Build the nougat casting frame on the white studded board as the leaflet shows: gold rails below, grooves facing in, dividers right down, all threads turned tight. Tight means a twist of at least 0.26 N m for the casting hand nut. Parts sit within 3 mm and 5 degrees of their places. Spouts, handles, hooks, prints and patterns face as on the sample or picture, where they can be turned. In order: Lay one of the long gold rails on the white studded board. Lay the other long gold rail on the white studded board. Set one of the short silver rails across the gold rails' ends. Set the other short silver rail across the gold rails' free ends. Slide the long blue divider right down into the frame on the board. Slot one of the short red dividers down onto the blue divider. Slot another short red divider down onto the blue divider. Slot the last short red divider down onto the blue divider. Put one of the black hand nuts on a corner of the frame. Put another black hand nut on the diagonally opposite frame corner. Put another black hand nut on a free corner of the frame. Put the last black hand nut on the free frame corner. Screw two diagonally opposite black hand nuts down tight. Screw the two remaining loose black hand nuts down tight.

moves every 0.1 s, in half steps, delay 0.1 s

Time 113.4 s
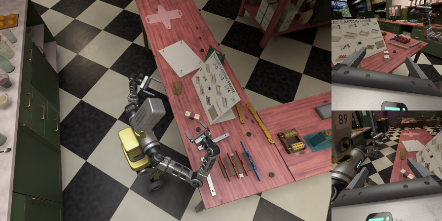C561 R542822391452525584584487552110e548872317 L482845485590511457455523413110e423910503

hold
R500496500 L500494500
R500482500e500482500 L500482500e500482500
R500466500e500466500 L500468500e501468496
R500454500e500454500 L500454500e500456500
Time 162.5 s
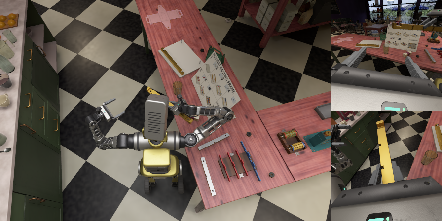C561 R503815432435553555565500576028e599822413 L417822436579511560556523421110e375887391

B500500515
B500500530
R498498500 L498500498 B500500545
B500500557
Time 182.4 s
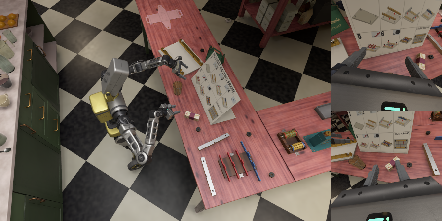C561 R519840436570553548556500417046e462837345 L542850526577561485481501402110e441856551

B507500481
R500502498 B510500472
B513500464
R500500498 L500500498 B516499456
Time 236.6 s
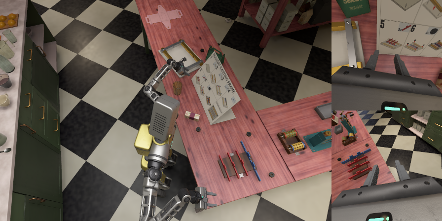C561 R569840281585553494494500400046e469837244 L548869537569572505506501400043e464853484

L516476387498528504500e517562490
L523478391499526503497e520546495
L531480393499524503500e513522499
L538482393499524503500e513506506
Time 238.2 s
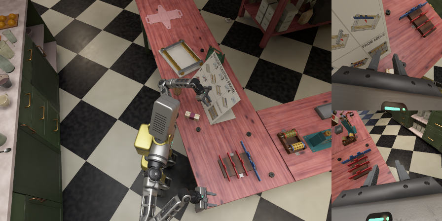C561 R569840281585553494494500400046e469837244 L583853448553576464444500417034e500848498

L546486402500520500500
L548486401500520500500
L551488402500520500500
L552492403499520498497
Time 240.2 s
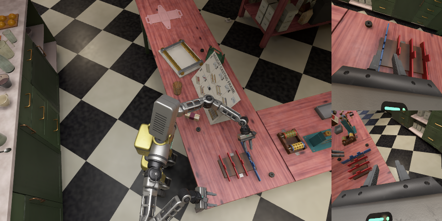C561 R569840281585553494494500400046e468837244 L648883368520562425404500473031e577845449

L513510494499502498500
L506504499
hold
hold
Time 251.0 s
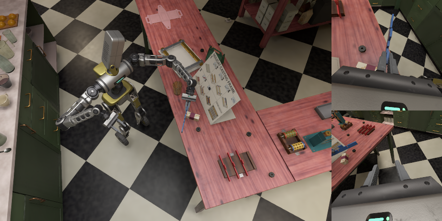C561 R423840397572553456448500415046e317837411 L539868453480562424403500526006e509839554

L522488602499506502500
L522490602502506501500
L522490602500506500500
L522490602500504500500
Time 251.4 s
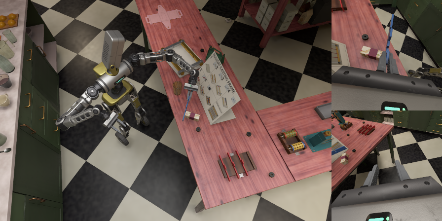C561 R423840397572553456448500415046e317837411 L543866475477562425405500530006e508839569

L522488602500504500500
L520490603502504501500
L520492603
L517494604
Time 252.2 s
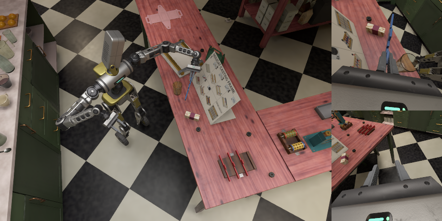C561 R423840397572553456448500415046e317837411 L550863520478562425404500528006e498837593

L498504604500488500500
L494506604500484500500
L489508603500482500500
L486510601500480500500
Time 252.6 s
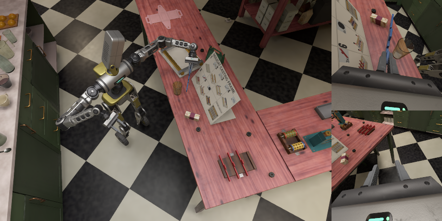C561 R423840397572553456448500415046e317837411 L549864543487562422401500517006e487834606

L483512602500478500500e436488555
L483514602500476500500e432494550
L481514601500476500500
L478516601501476503500
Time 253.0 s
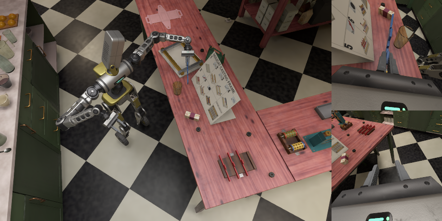C561 R423840397572553456448500415046e317837411 L545867565501562421400500500006e473832617

L478516601502474501500
L480514602500474500500
L480514602500476500500
L482514604500474500500
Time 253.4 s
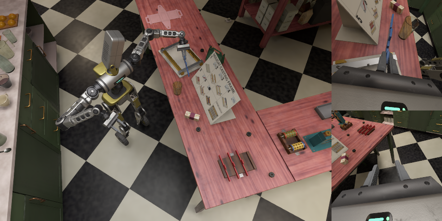C561 R423840397572553456448500415046e317837411 L540870587515562423402500481006e460830623

L480516602502474501500
L480514602500476500500
L480514602500476500500
L480520602500474500500
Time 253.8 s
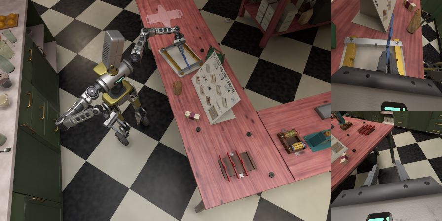C561 R423840397572553456448500415046e317837411 L536874609529562427407500463006e452830625

L480526598500476500500
L484542572500482500500
L492558544502490501500
L498550520502494501500
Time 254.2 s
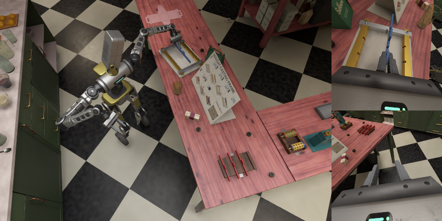C561 R423840397572553456448500415046e317837411 L533882625539562432413500450006e451835626

L500532504
L498518499
hold
hold
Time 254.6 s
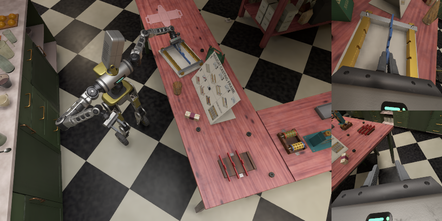C561 R423840397572553456448500415046e317837411 L532887626540562432414500449006e451837626

L501500498
hold
L500500500
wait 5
L501500498
hold
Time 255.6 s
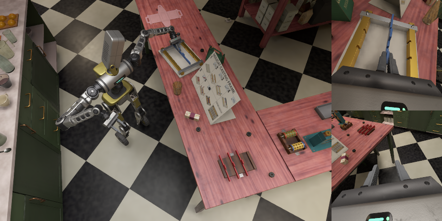C561 R423840397572553456448500415046e317837411 L533887626540562432414500449006e451837626

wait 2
L500502500
L502506501
L502508501
L500508500
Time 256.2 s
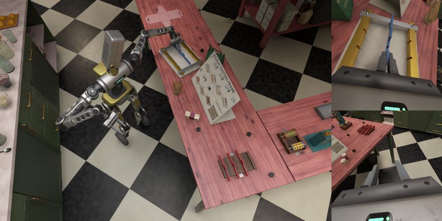C561 R423840397572553456448500415046e317837411 L533888626540562432414500449006e452837626

L499508502
L500508500
L500508500
L500508500
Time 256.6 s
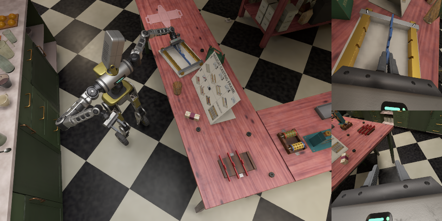C561 R423840397572553456448500415046e317837411 L533890626540562432414500449006e452838626

L500508500
L500510500
L500512500
L500512500
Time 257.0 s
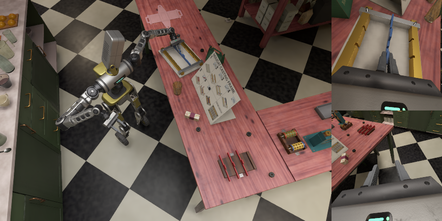C561 R423840397572553456448500415046e317837411 L533892626540562432414500449006e453839625

L500508500
hold
hold
L500508500
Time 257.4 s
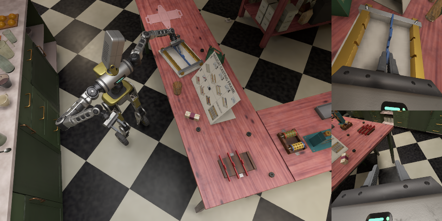C561 R423840397572553456448500415046e317837411 L533894626540562432414500449006e453840625

L497516501
L499518502
L500516500500500500516
hold
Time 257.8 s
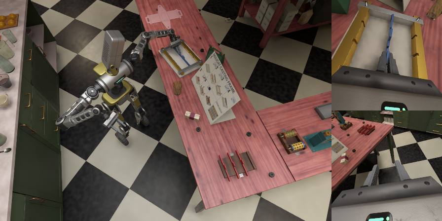C561 R423840397572553456448500415046e317837411 L533897626540562432414500449008e454842625

hold
hold
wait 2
L500484500
L500466500
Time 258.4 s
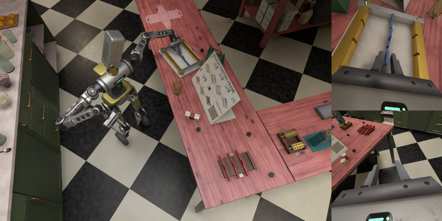C561 R423840397572553456448500415046e317837411 L533897626539562432414500449022e453841625

L499442497e487476506
L505424491e481468505
L516416474
L527418455
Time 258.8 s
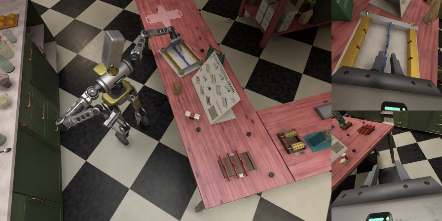C561 R423840397572553456448500415046e317837411 L534883625540562433414500449022e450834626

L537424443
L542432434498498499500
L542436430
L542436430
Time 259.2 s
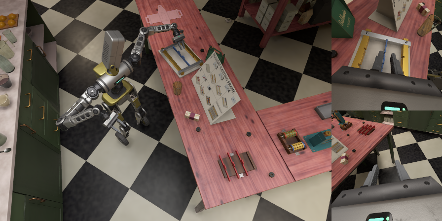C561 R423840397572553456448500415046e317837411 L542868612540562433414500449022e452827625

L542436427
L538438425
L536438426
L534438425
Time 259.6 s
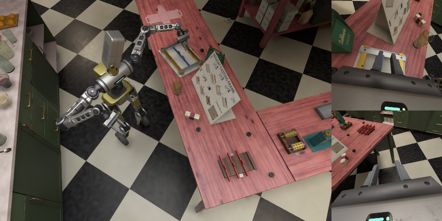C561 R423840397572553456448500415046e317837411 L550854596540562433414500449022e458822623

L533440422
L531440421
L528440419
L526442418e540494480
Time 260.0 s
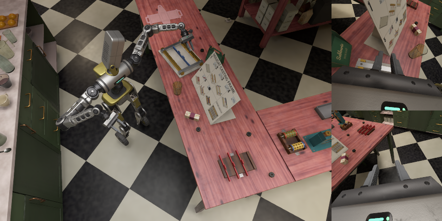C561 R423840397572553456448500415046e317837411 L557841579540562433414500449022e465818619

L525444417e544500477
L525444417
L520450424
L516456435
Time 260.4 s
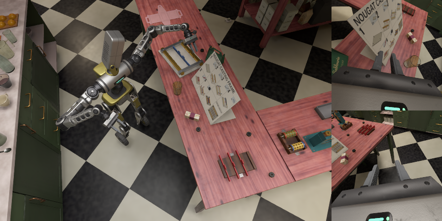C561 R423840397572553456448500415046e317837411 L562829561540562433414500449022e475818613

L512466453
L509478470
L504488486
hold
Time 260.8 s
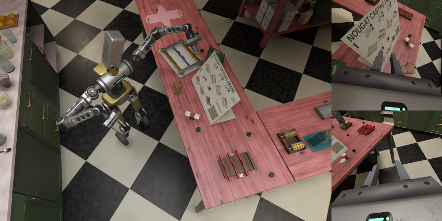C561 R423840397572553456448500415046e317837411 L565823552540562433414500449022e480818610

L500498500
hold
B501500499
B506500496
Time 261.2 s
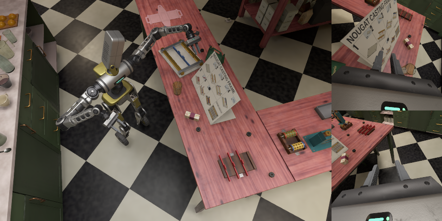C561 R423840397572553456448500415046e317837411 L565823552540562432414500449022e480818610

B516500491
B527500484
B538499478
R502502497 L503502495 B547499472
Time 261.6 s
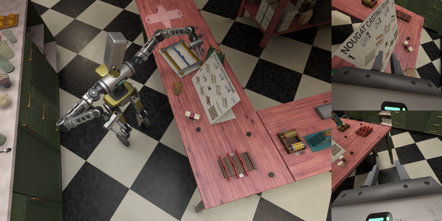C561 R425840388570553452444500417046e319837406 L573823537537562431412500453022e491818598

B555498468
B561498464
B565498461
B567498460
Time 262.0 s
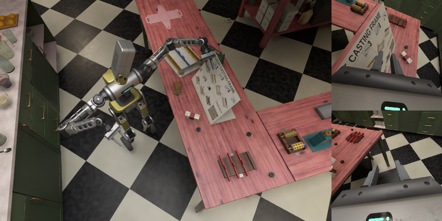C561 R428840366565553445436500423046e325837396 L592823498530562427407500462022e517818568

R498500499 L499500497 B567497460
B564497462
B560498464
R499500502 B555498467
